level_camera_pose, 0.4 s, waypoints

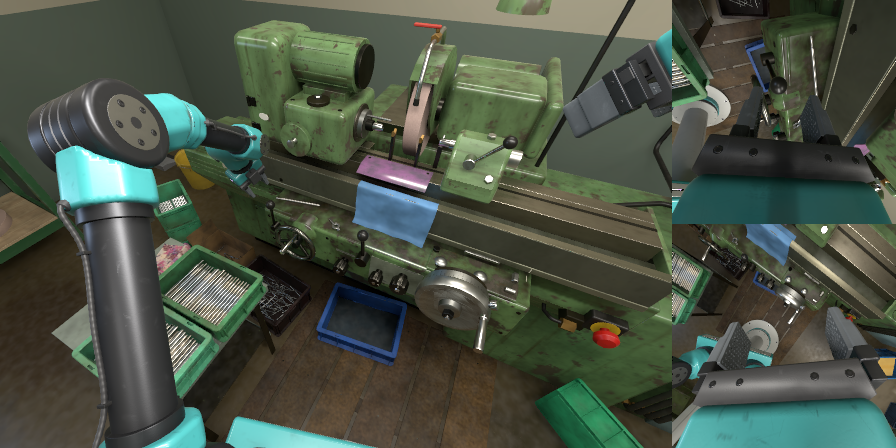R 312 134 315, -8 82 57, 96 -10 27, 94. L -248 557 725, 17 94 29, 65 -33 68, 48. Camera 864, 0 71 71, 100 0 0
R578533329492582557596490527094 L438639431517594529565467568048

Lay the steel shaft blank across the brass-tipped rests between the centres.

L456656449507597525525474593048
